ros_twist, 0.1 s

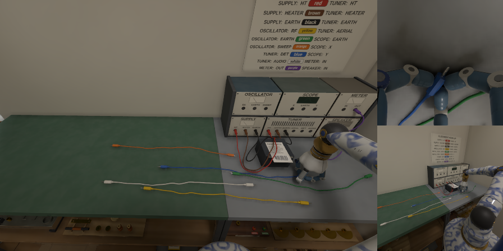R 450 -315 -2, 0 0 -100, -99 -12 0, 13, tips 0 -17 132, 11 8 130, -11 7 131. Base. Head 1 39. Camera 26 153 620, 78 2 -63, 2 -100 0

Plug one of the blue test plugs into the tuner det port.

twist: {linear: {x: 0.000, y: 0.000, z: 0.000}, angular: {x: 0.00, y: 0.00, z: 0.00}}
gripper: {position: 0.000}
thumb: {thumb_x: 0.000, thumb_y: 0.000, thumb_z: 0.000}
index: {index_x: 0.000, index_y: 0.000, index_z: 0.000}
middle: {middle_x: 0.000, middle_y: 0.000, middle_z: 0.000}
cmd_vel: {linear: {x: 0.000, y: 0.000}, angular: {z: 0.00}}
head: {pan: 0.00, tilt: 0.00}
